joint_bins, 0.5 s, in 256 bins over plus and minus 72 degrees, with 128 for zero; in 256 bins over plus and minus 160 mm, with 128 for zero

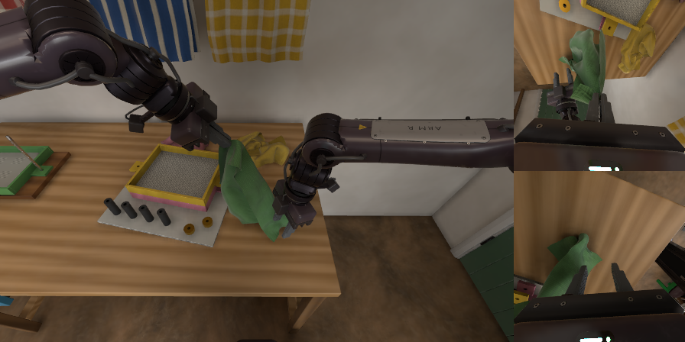R joints 100 33 -109 107 -65 11 52, 431 -66 70, -7 19 -98, -93 -38 -1, 43. L joints 119 50 -100 112 -57 18 73, 512 70 287, 29 -50 -82, 96 8 29, 2. Torso joints 686. Base. Head 0 47. Camera 136 0 597, 68 0 -73, 0 -100 0

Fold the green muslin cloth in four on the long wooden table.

125 111 122 123 127 118 138 95 128 128 128 128 128 128 128 0 128 128 128 128 128 128
